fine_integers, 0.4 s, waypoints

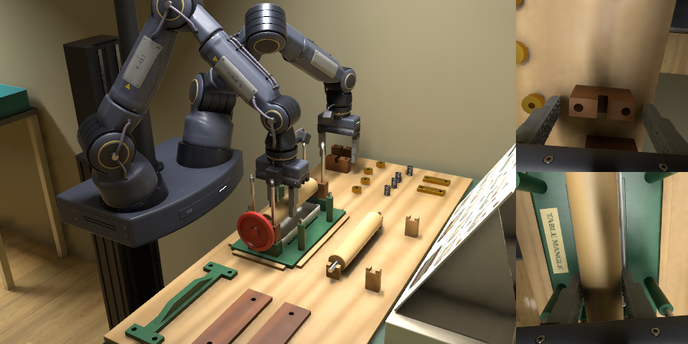R 426 -43 90, -1 0 -100, 100 0 -1, 39. L 377 354 60, 0 0 -100, -100 0 0, 88. Base. Camera 995 -989 691, -50 76 -42, 84 54 -5
42615,-4273,8981,-22229,-22151,57,3916,37736,35386,5971,22220,-22198,55,8756,0,0,0

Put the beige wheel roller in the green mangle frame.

42609,-4286,9032,-22240,-22285,18,2602,37698,35415,5087,22195,-22175,99,8756,3,1,7
